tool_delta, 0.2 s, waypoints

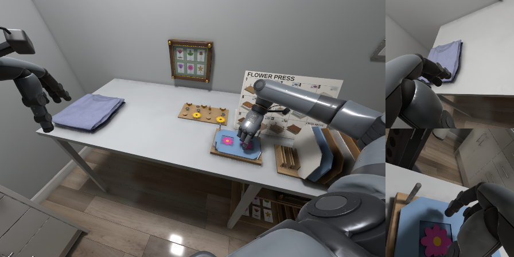R 247 496 442, 1 100 0, -71 1 -70, 42, tips 17 6 123, 27 86 125, 6 44 75, -13 40 66. L -317 198 272, 0 100 0, 37 0 -93, 96, tips 17 13 122, 29 -106 123, 6 -107 125, -18 -107 121. Base. Head -22 43. Camera 553, 0 69 73, 100 0 0

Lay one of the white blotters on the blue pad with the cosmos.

R500501475500500499499t500501500i500500500m500500500r500500500 L500500500
